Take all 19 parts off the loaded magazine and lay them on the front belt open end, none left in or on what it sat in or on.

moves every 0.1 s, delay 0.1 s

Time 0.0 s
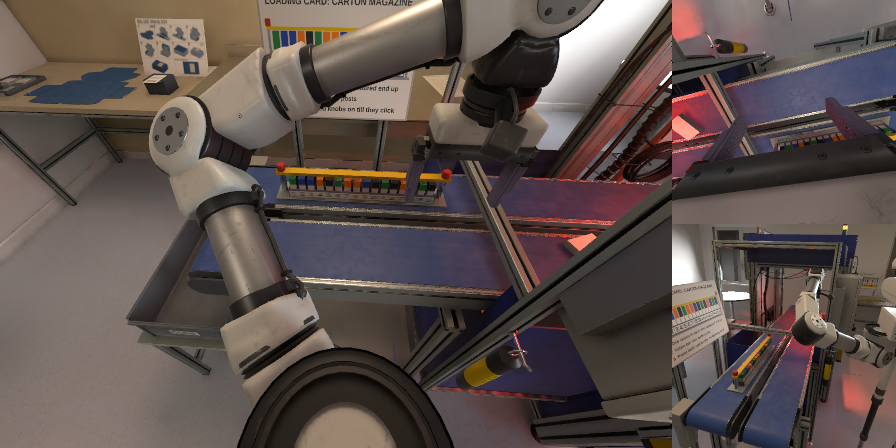C548 R540567323500600500400500508110e457544323

hold
B495498500
B483495500
B472491500
B469490500
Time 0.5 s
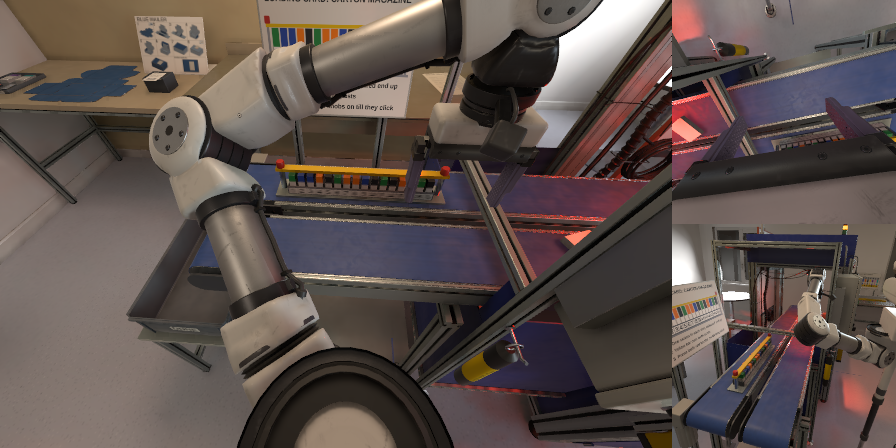C548 R540567323500600500400500508110e457544324

B478493501
hold
hold
hold
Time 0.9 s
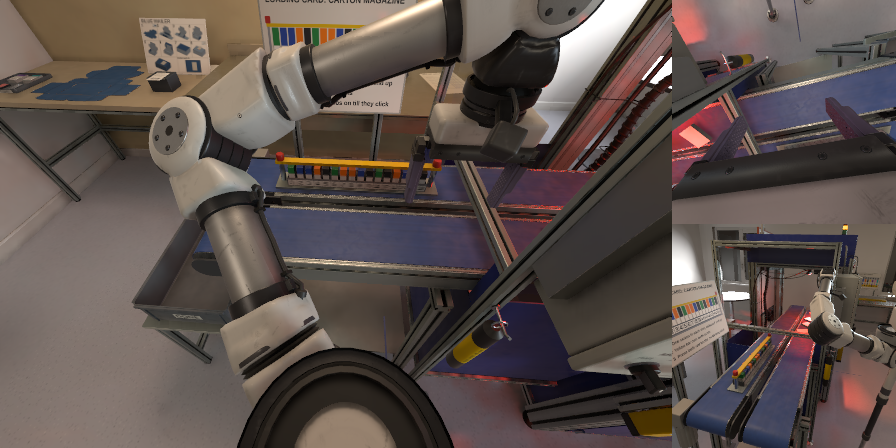C548 R540567323500600500400500508110e457544323

hold
hold
hold
hold
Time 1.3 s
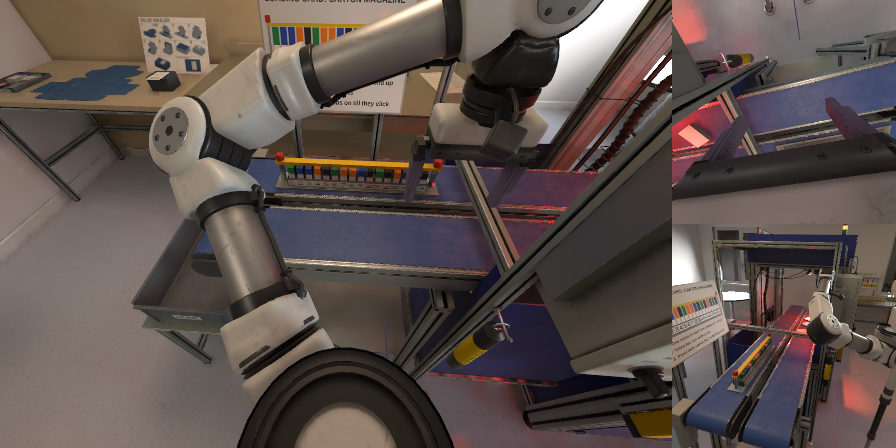C548 R540567323500600500400500508110e457544323

hold
R492501507500485500500e487488486
R483501515500468500500e477483476
R475501520500455500500e473484472
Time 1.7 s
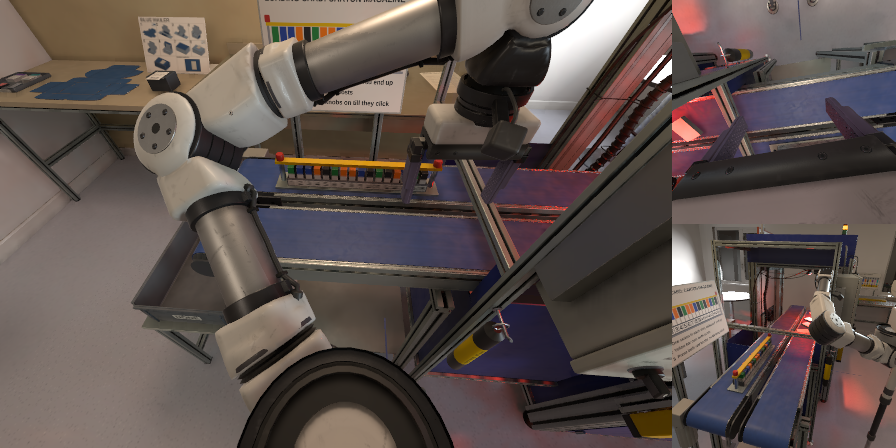C548 R538567325500600500400500493110e455542321

R472502523500449500500e474485470
R471502525500446500500e477483468
R470502525500445500500e481486471
R470502524500445500500e484494479
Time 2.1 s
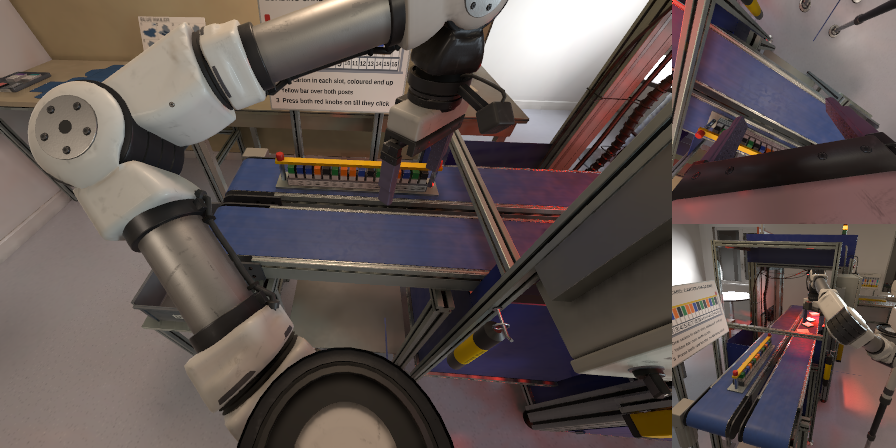C548 R526568335500600500433500426110e445535308

R470502525500446500500e486503488
R470502525500446500500e488502488
R470502525500445500500e490503490
R470502525500445501500e492501491
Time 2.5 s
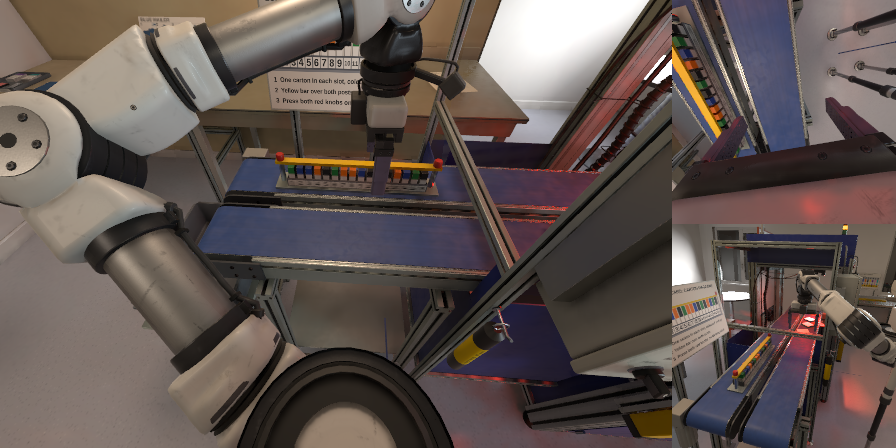C548 R513569346501600499508499400110e439534301

R470502525500446501500e493503494
R471502525501446501500e495498492
R471502525501445500500e495502495
R471502525500445500500e497500496
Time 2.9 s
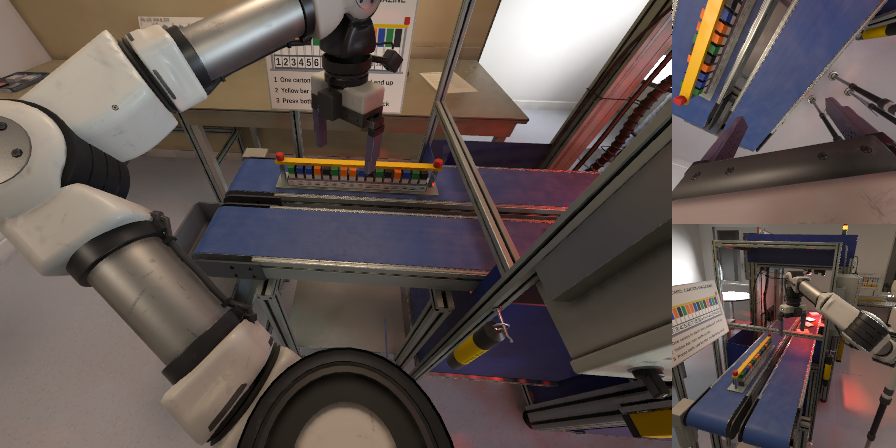C548 R500570356500600500578500437110e436535298

R470502525500445500500e498502498
R470502525500445501500e499502500
R470502525500446501500e501498499
R471502525501446500500e500502503
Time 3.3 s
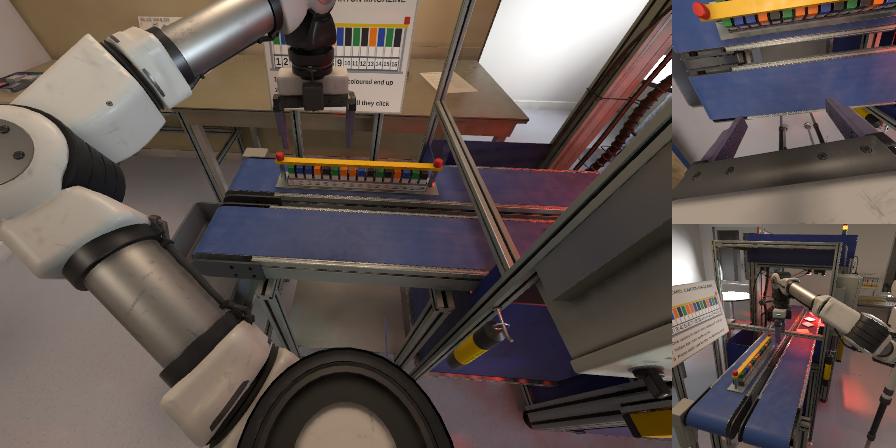C548 R487571367500600499599500515110e435536297

R470502525501445500500e501503504
R470502525500445500500e504498504
R470501525500446500500e505500507
R470501525500449501500e504506511
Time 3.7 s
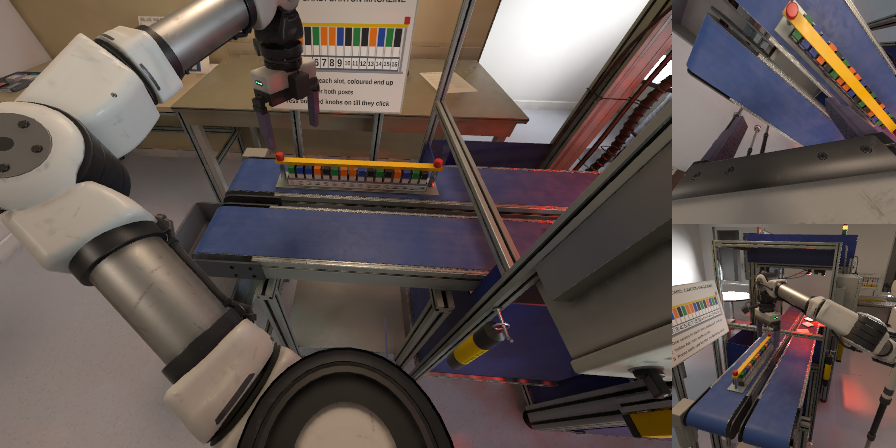C548 R472572379501600500549500587110e436536299

R470503526500455501500
R467503529500472500500
R465502529501490500500
R470502525
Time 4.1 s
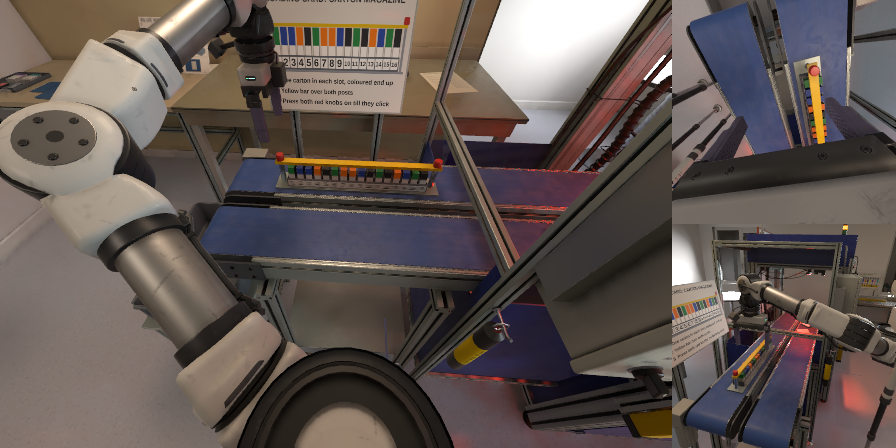C548 R460573389501600499507501600110e438538304

R479501518
R489501509
R497500503
hold
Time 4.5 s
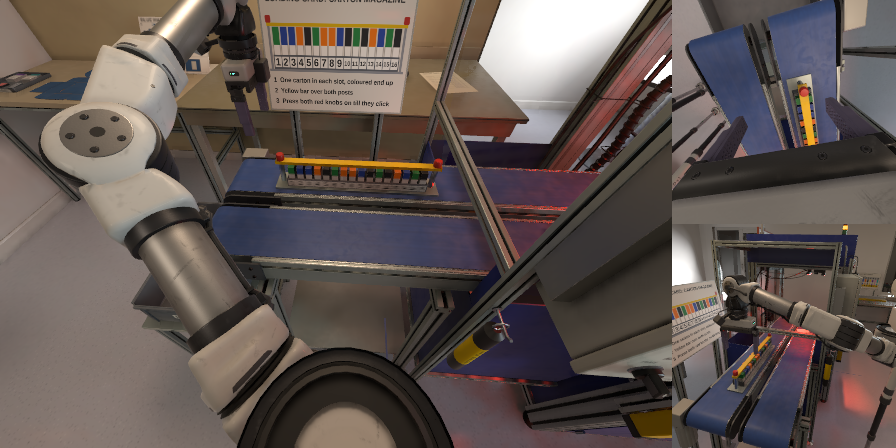C548 R452574395500600500507500600110e442540309

hold
R503507505500500500460
R505515510500500500460
R508525515500500501460
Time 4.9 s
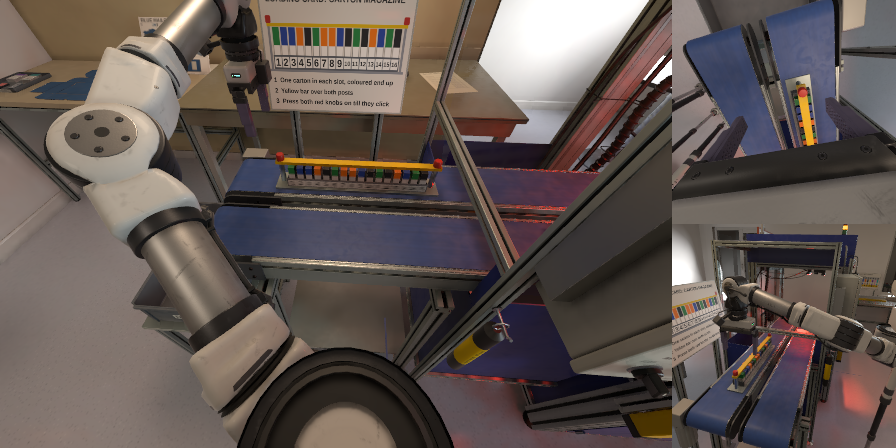C548 R453576397500600500507500600110e442541310

R510531517500500501460
R510534517500500500460
R509534514499500500473
R505529509
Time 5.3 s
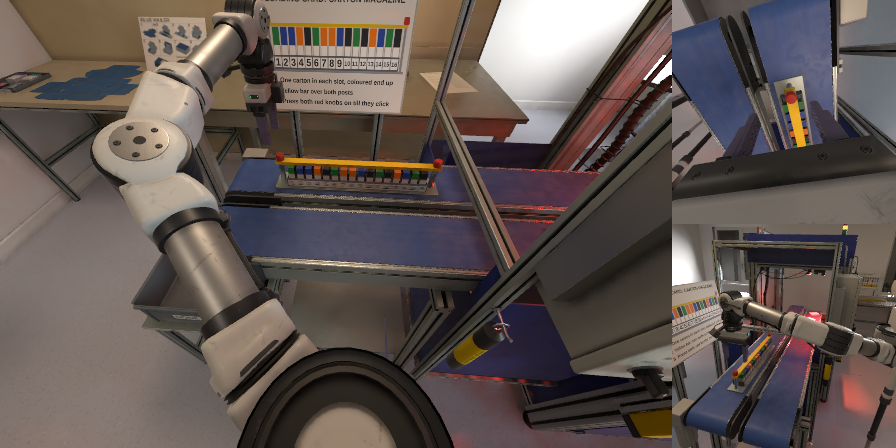C548 R457589404500600499507501600063e445547315

R502521504
R501510501
hold
R500500500
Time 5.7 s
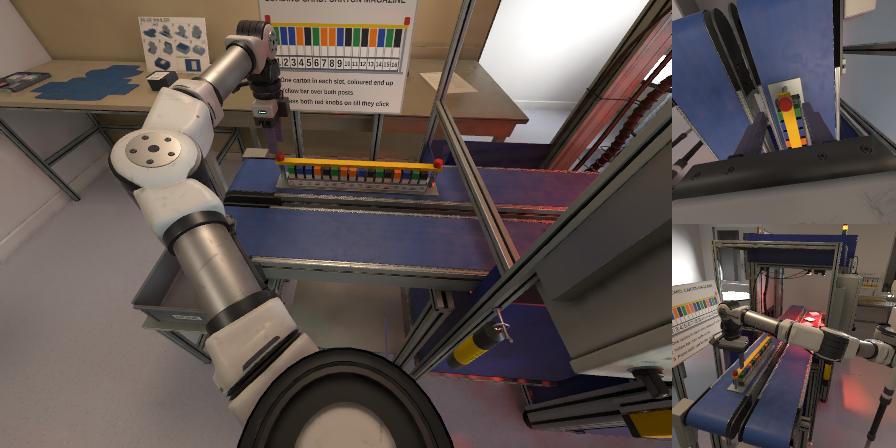C548 R458597405499600499508501600051e445551317

hold
R500502500500499500492
R500509500
R500517499
R500519499
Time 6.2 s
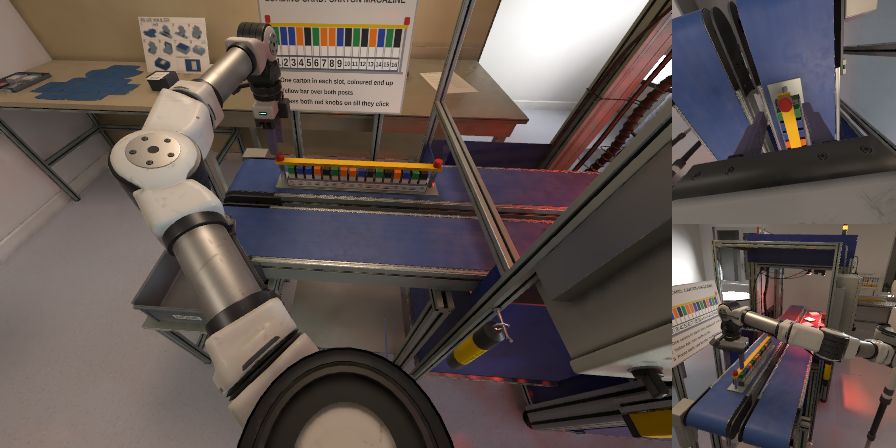C548 R458598405499600499507501600048e444552317

R500516499
R500509500
hold
hold
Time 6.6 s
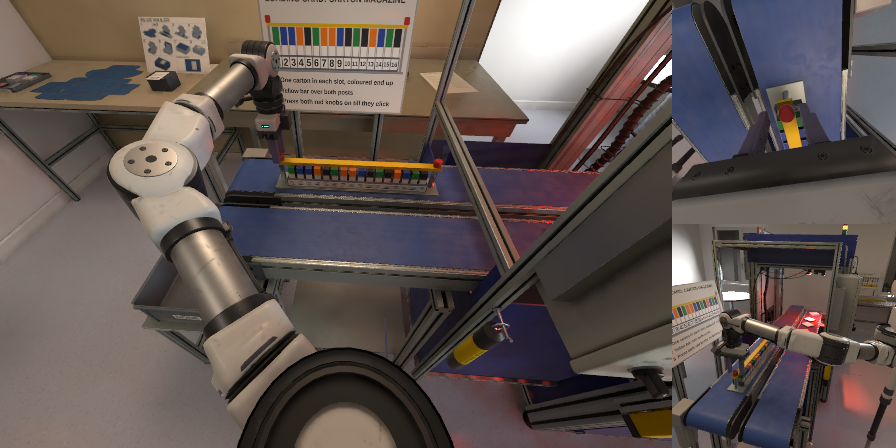C548 R458605405499600499507501600043e443554317

R500499500500500500460
R500500500500500500460
R500500500500500500460
R500500500500500500460
hold
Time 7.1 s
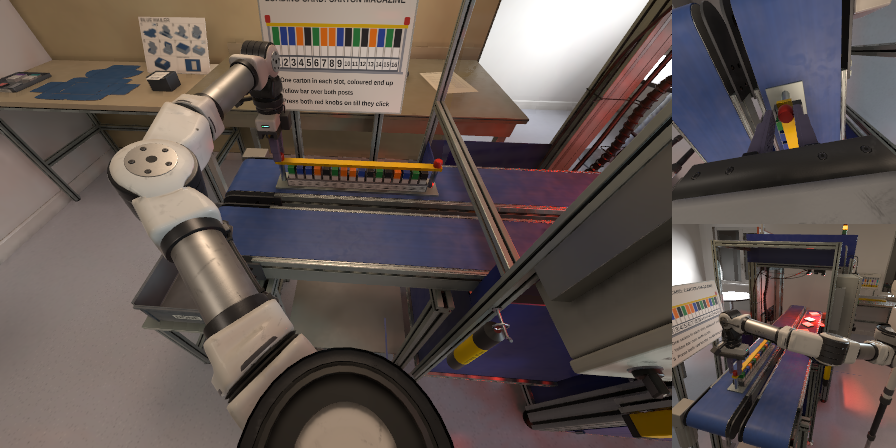C548 R458604405499600499507501600021e443554317

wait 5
R500497499
R500493499
R500489499
R500487499
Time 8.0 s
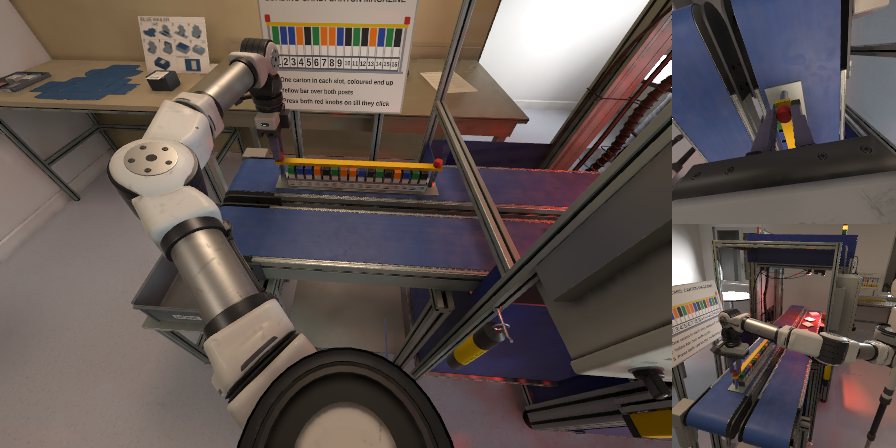C548 R458603405499600499507501600021e443554317

R500488500
R500487500
R500490500
hold
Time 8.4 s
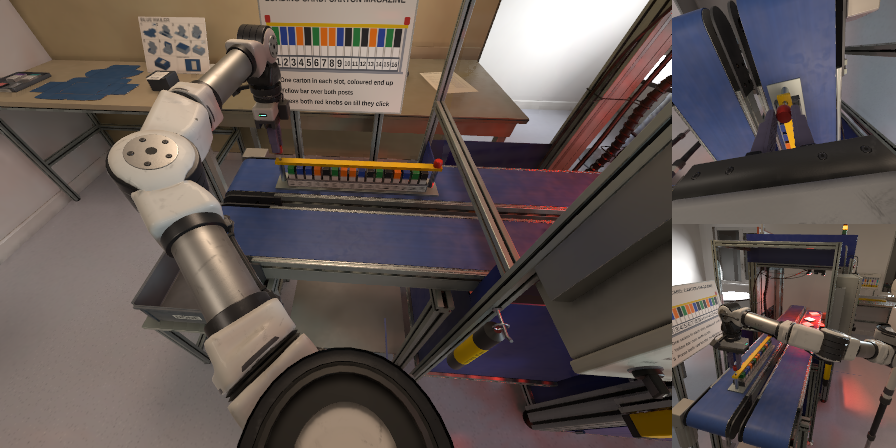C548 R458597405499600499507501600021e444551317

hold
hold
hold
R503501490
R506503478
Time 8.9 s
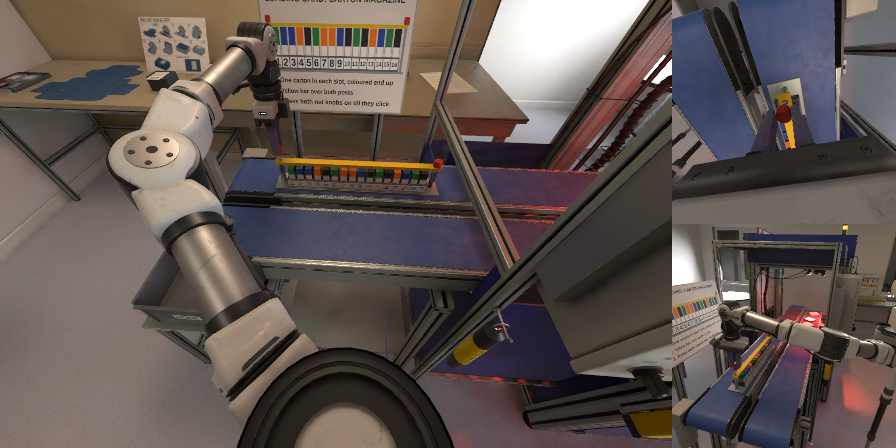C548 R458597405499600499507501600021e444551317

R508504466
R511505457
R512506452
R513506450499500500500
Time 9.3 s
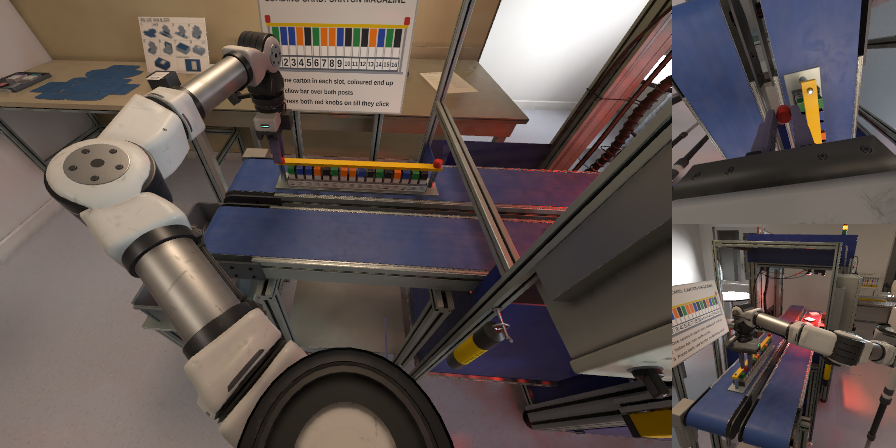C548 R462599389499600500507500600021e432548302

R513507450e479498467
R513509450
R512514452
R512520455
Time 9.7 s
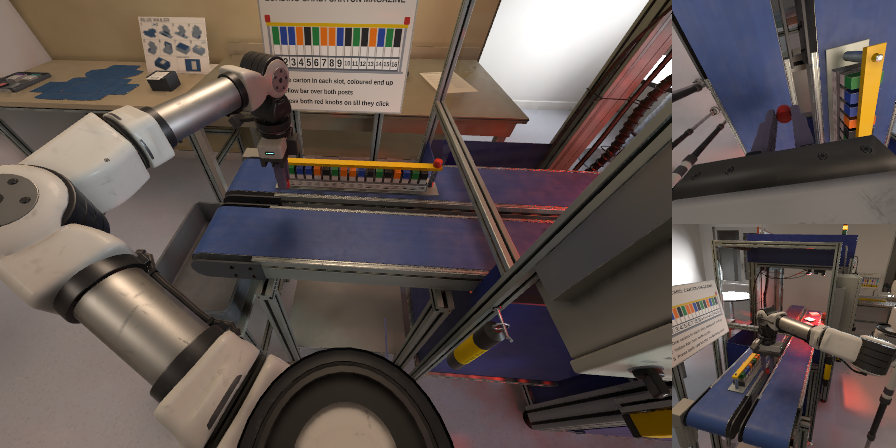C548 R468602368499600500507500600021e423547288

R510530463
R507537472
R504537484
R502532494
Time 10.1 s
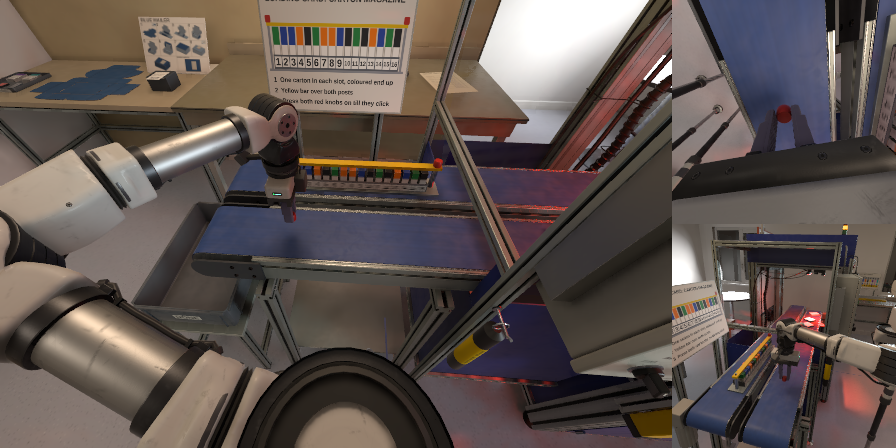C548 R471613355499600499507501600021e419550281

R501523499
R500514500
R500506500
hold
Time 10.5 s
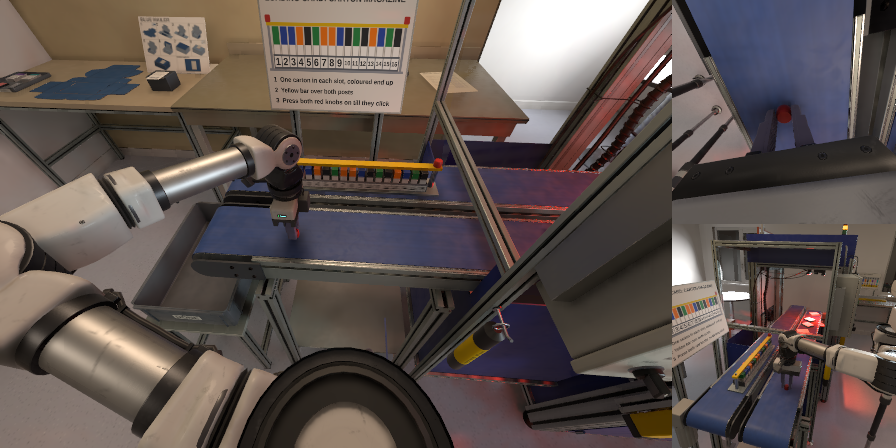C548 R472623353499600499507501600021e418554282

hold
R500504500500500501521
hold
hold
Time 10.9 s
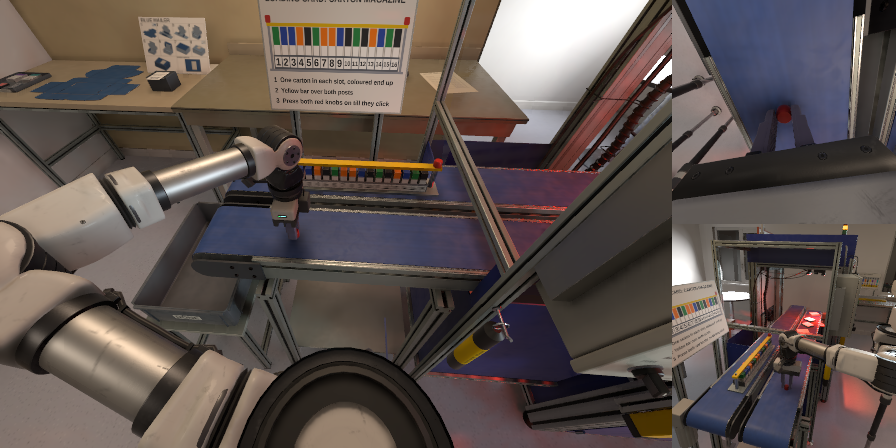C548 R472624353499600500507501600023e418554282

hold
hold
hold
R499494500
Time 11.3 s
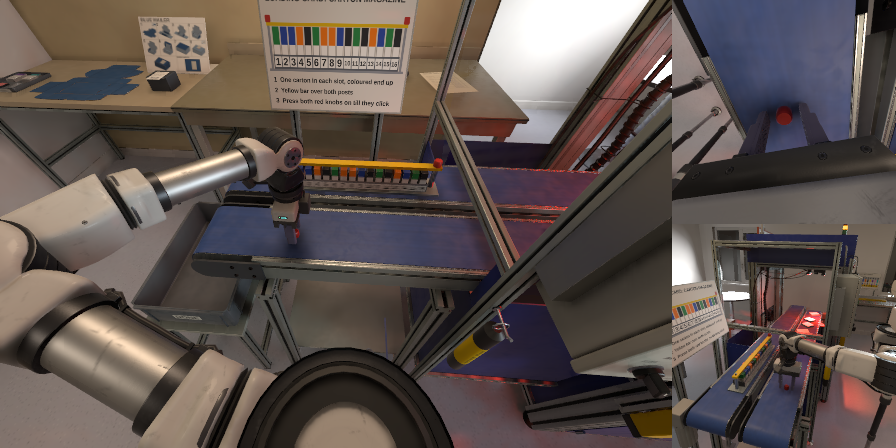C548 R472624353499600499507501600042e418554282

R500485500e500497498
R504477502
R511471505
R522471510
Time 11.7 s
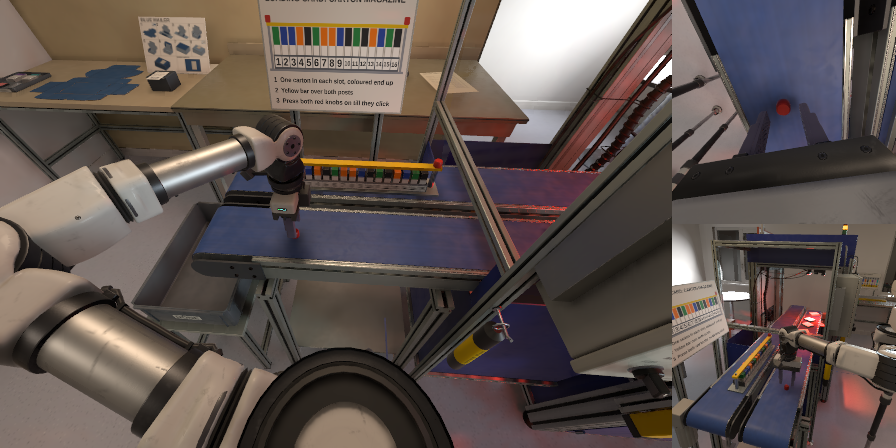C548 R473617354499600499507501600042e419552282

R534477516
R542483520e520500539
R545487521e521510543
R546489521e525506541
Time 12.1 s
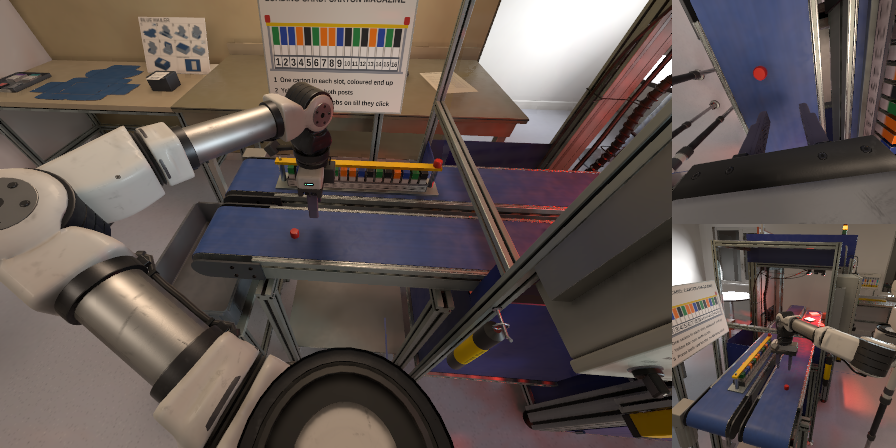C548 R488608361498600499507501600042e425548293

R546489520
R546489520
R545489521500501499500
R545488521
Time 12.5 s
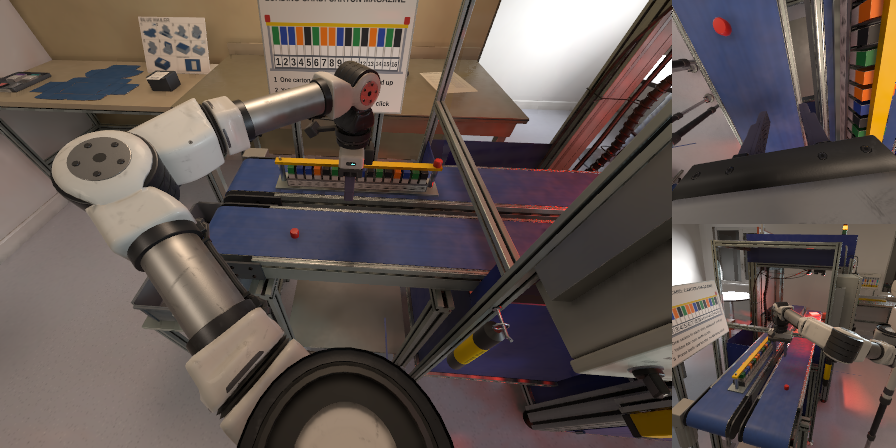C548 R510602371499600499507501600042e442547313

R546488521
R547489521
R546489521
R546489521
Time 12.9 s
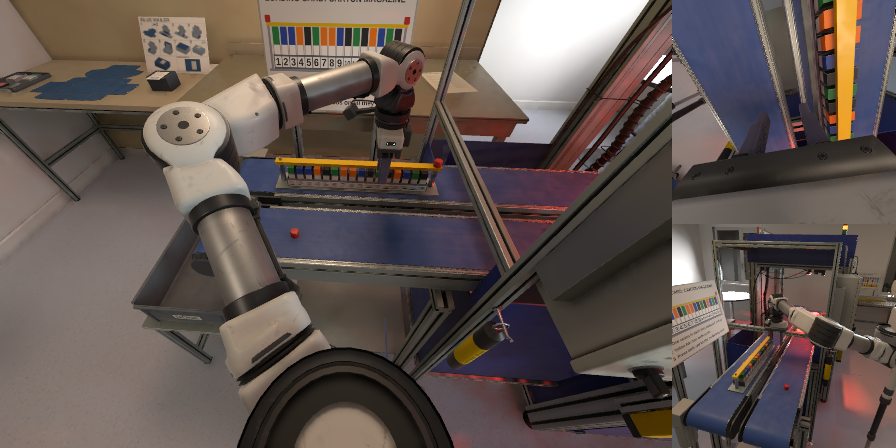C548 R528598379499600498507502600042e455546322

R546490521
R546492521
R546493522
R546496522
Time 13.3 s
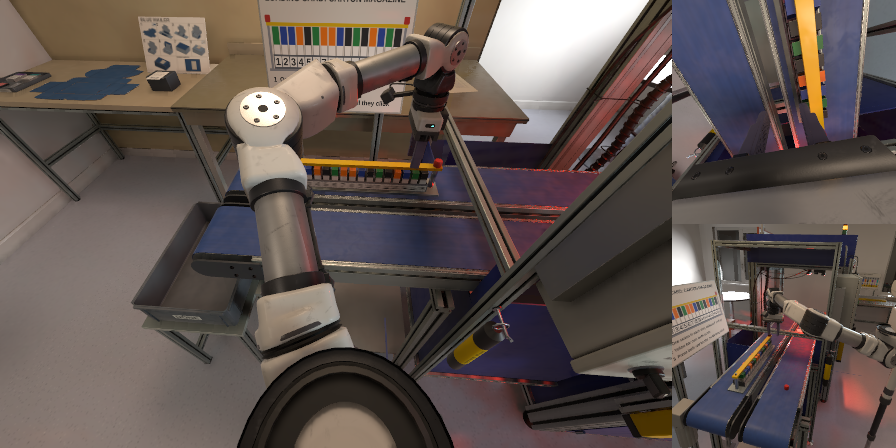C548 R547594388499600498507502600042e475545331

R545500521
R536506516
R522512510
R509511506
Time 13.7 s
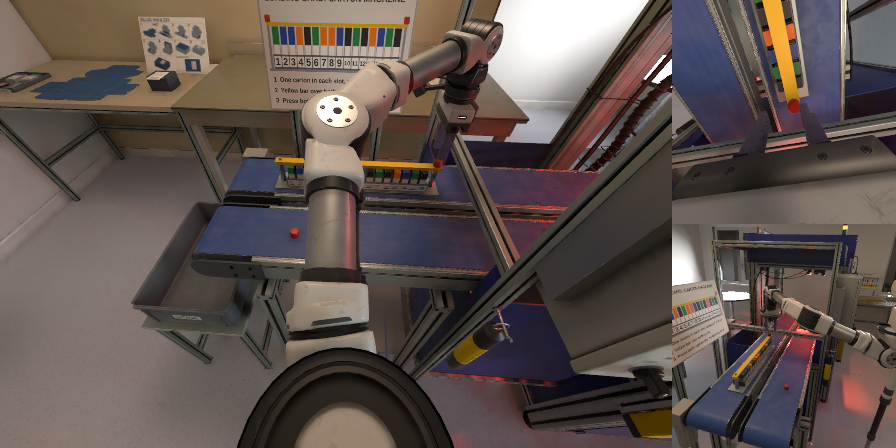C548 R564595395498600498507502600042e497548336

R503506503
hold
hold
hold
R500508503
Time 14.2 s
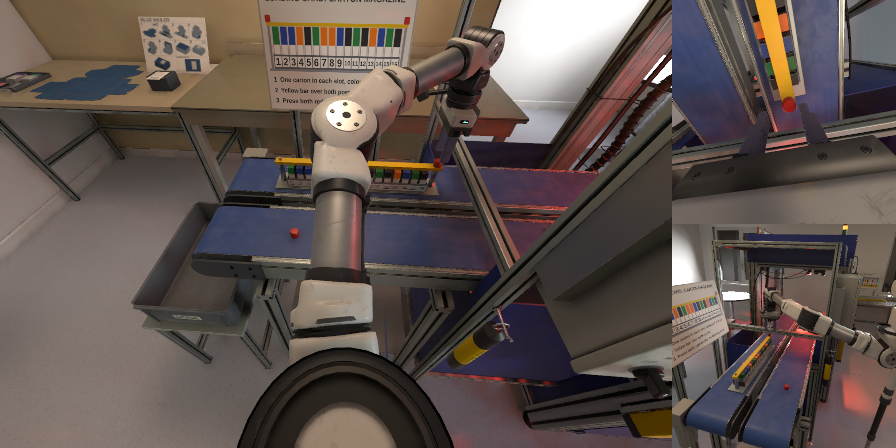C548 R566597396498600499507501600042e500550336

R501515506
R501517505
R501514502
R500508500
